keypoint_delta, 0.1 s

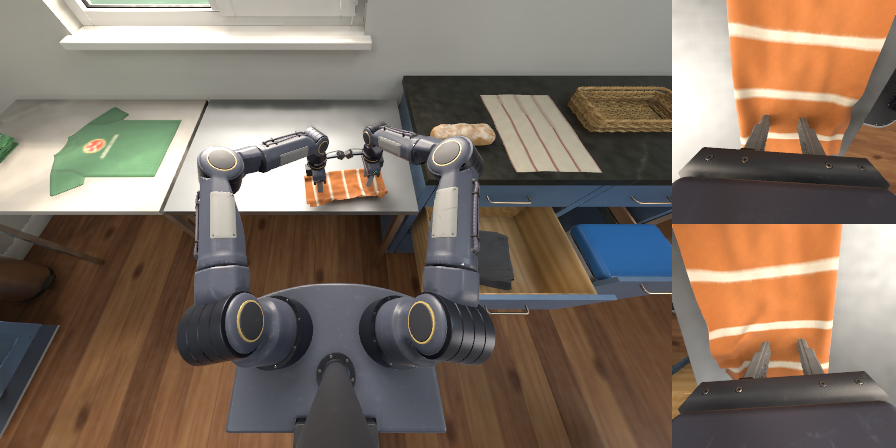R 131 734 598, 0 100 -1, -16 0 99, 40. L -67 734 567, 0 100 0, 16 0 -99, 40. Base. Head 0 62. Camera 1102, 0 88 47, 100 0 0

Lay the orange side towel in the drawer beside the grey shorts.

R498501488499500500501500500 L497501492499500500501500500 B500500500 E500500
